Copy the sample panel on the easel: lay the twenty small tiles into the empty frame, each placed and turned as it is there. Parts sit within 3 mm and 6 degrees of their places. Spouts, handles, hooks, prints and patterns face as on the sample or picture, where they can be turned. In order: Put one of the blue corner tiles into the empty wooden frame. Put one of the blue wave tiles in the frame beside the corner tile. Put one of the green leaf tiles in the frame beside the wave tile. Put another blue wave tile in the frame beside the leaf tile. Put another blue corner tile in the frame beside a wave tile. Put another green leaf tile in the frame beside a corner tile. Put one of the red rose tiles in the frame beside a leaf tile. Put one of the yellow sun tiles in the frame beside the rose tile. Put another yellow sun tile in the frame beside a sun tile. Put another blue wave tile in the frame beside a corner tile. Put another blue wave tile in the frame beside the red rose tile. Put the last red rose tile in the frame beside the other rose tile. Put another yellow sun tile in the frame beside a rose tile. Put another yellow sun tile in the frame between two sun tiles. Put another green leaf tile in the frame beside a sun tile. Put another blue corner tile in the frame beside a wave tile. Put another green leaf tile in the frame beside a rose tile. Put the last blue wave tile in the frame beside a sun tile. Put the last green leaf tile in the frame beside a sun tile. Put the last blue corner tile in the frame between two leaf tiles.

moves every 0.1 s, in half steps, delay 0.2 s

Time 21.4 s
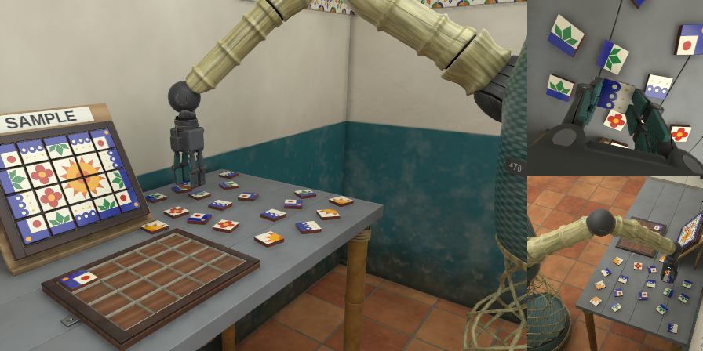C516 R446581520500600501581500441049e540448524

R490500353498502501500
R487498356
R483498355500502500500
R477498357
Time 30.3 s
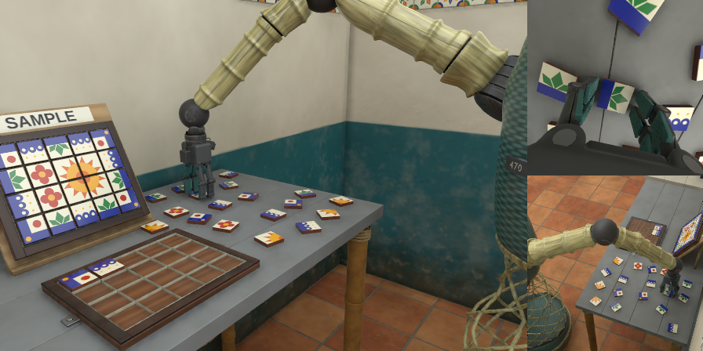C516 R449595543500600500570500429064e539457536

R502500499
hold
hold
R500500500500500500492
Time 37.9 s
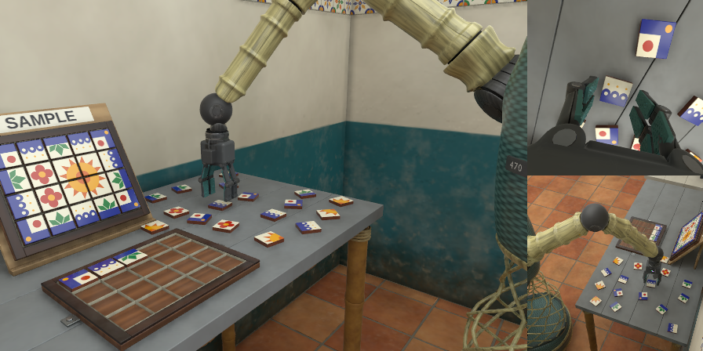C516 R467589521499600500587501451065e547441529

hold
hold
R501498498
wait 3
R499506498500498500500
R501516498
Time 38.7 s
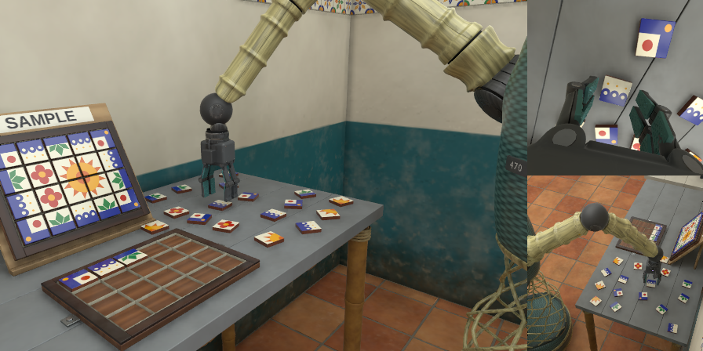C516 R467589521499600500587501451065e547441529

R501522498
R499520498
R500514500
R502510499
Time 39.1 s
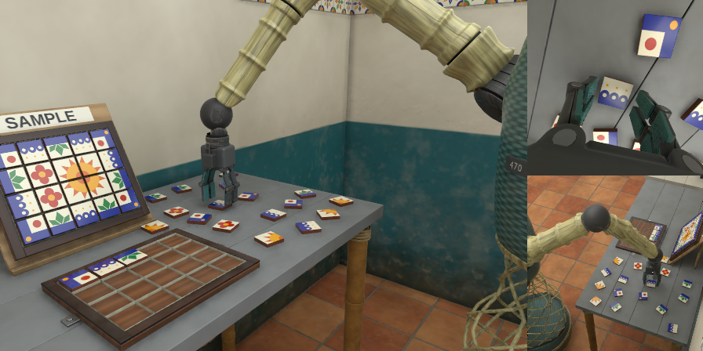C516 R467593520499600500587500451065e545443529

R502506499
hold
hold
R501500498500498500478
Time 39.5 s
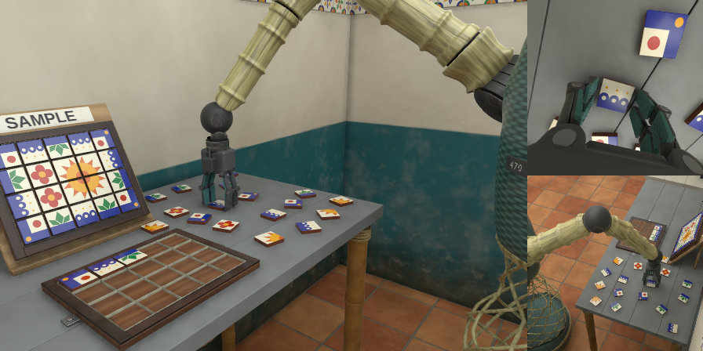C516 R468595520499600500587500451065e544444529

hold
R500500500
R500498500
hold
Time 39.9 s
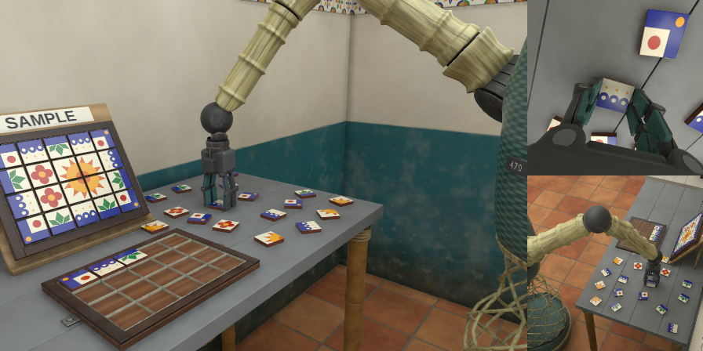C516 R468595520499600500588500452050e544444529

hold
R500498500500500500492
hold
hold
hold
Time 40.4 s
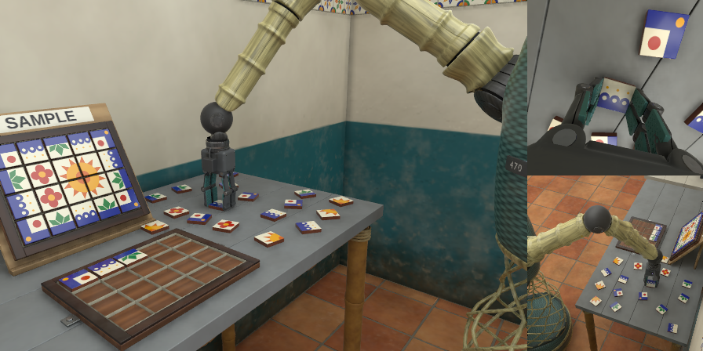C516 R467595520500600500588500452049e544444529

R501490498
R501478496500502500500
R496464487500510500500
R489456470500522500500
R478454438500542500500
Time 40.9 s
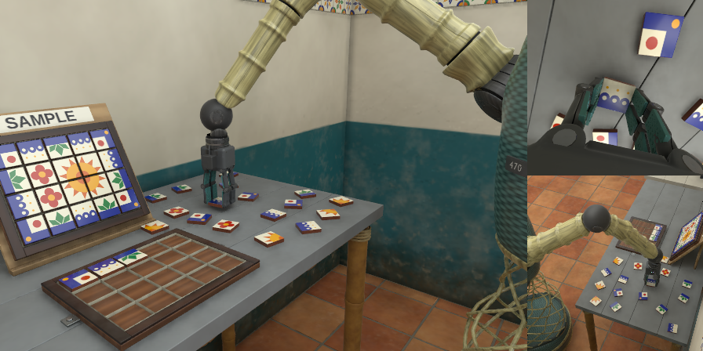C516 R467591519499600500586500449049e546442528

R466460406498562501500e489480412
R460474383496576501500e480492387
R454488372494586502500e475502370
R451496366494590502500e474512362
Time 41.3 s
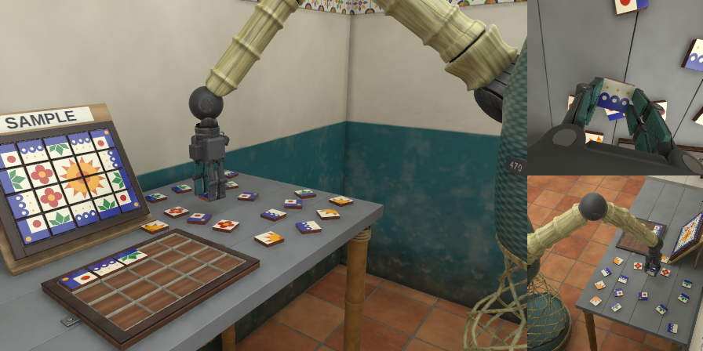C516 R460582501499600498557499418049e543437509

R450498365494592502500e479520362
R453500366494592500500
R454502370494590500500
R457506381494582500500
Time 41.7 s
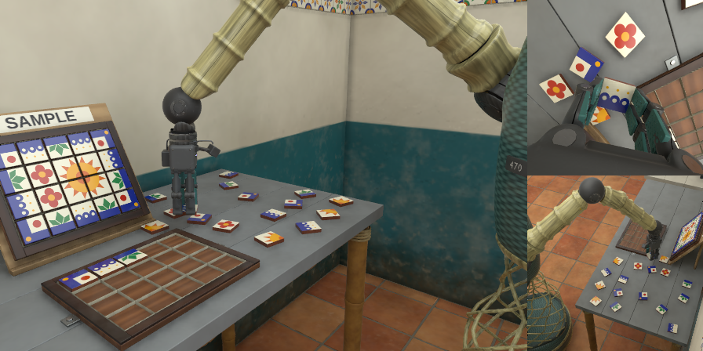C516 R450582472497600496491496400049e539442479

R463512396494570500500
R473512429494550500500
R484512461496530501500
R494506485498514501500
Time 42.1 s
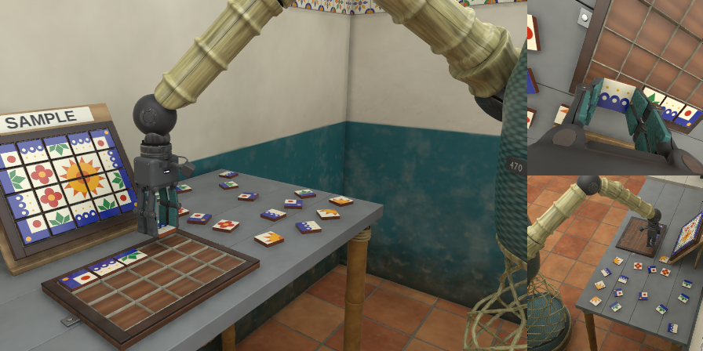C516 R442584449496600494443493418049e537450457

R499502496
R500500500
hold
hold
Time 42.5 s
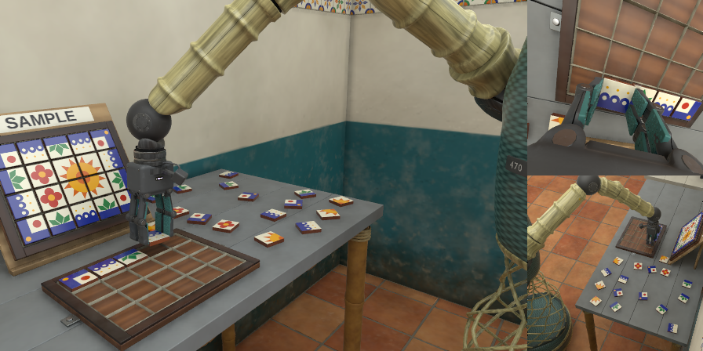C516 R441585447495600493438492422049e537452455

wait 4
R501500502
hold
hold
R500498500
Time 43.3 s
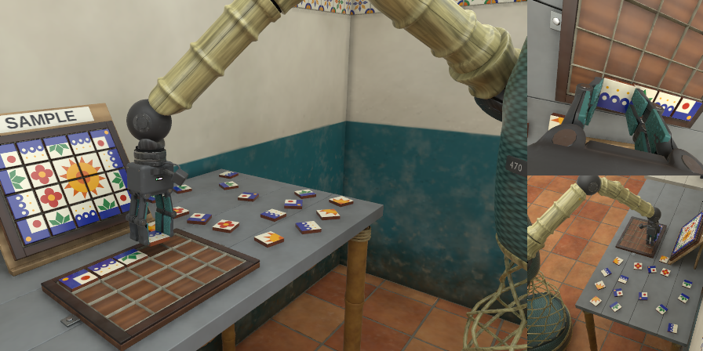C516 R441586447495600493438492422049e537452455

hold
R500500500
R500506500
R498514501
R498518501
R498518501
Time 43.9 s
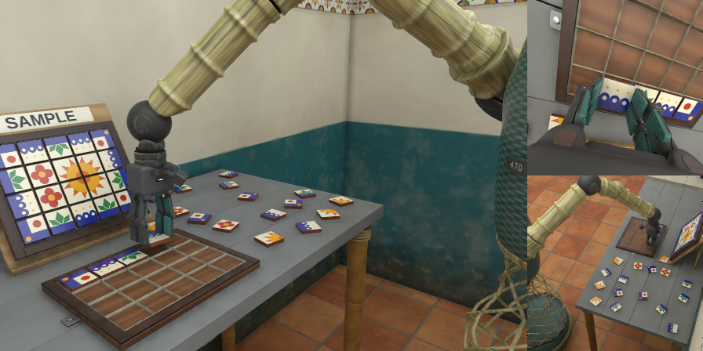C516 R441587447495600493438492422049e536453455

R500514500
R501510502
hold
R500502500500500500515
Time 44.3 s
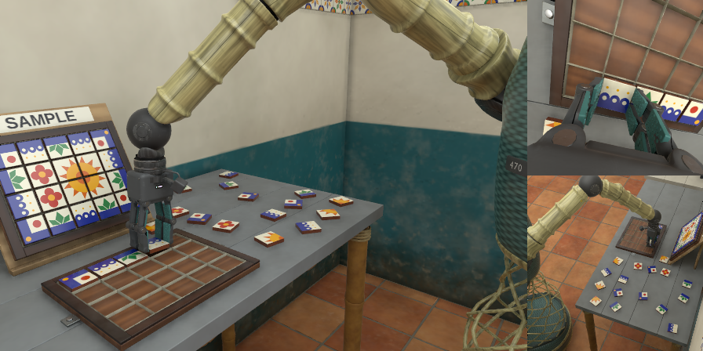C516 R440590448495600493438492422049e535455456

hold
hold
hold
hold
